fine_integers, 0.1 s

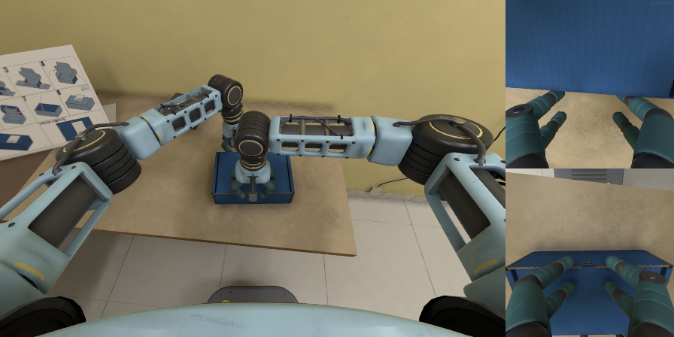R 405 0 84, 1 1 -100, 0 100 1, 40, tips 19 -28 131, 19 28 131, -19 28 131, -19 -29 130. L 572 29 62, 1 -17 -98, 1 98 -17, 66, tips 19 42 131, 19 -40 131, -19 -41 131, -19 41 131. Base. Head 0 56. Camera 124 0 602, 56 0 -83, 0 -100 0
40501,-41,8386,-58,31315,82,4040,1872,-2821,13089,1857,2839,13111,-1857,2756,13051,-1857,-2868,13022,57235,2875,6172,75,31229,-2717,6557,1850,4161,13135,1857,-4016,13101,-1857,-4075,13086,-1857,4072,13113,0,0,0,-19,9761

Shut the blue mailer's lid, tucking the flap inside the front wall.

40482,-83,8011,-59,31381,61,4051,1869,-2818,13093,1857,2909,13163,-1857,2856,13151,-1857,-2755,13128,57261,2870,6154,78,31245,-2732,6721,1851,4126,13133,1857,-4107,13096,-1857,-4120,13086,-1857,4123,13112,-11,2,-1,-27,9760
